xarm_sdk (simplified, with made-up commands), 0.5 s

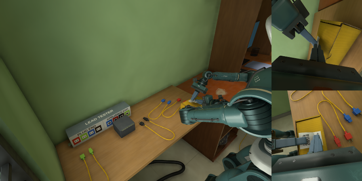R 487 -76 102, 6 61 -79, 100 -8 1, 0. L 443 -70 106, 92 -9 -37, -37 2 -93, 0. Base. Camera -38 779 814, 71 -46 -54, -59 -80 -9
right.set_servo_cartesian([486.8, -75.9, 101.8, 179.2, -37.7, 85.6])
right.set_gripper_position(0)
left.set_servo_cartesian([443.2, -69.9, 106.3, -111.9, -0.7, -95.3])
left.set_gripper_position(2)
base.move(0.0, 0.0, 0.0)

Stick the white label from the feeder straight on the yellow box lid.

right.set_servo_cartesian([487.2, -74.0, 97.1, 179.1, -37.7, 85.7])
right.set_gripper_position(2)
left.set_servo_cartesian([443.2, -69.8, 106.4, -111.9, -0.7, -95.4])
base.move(0.2, 0.1, 0.0)
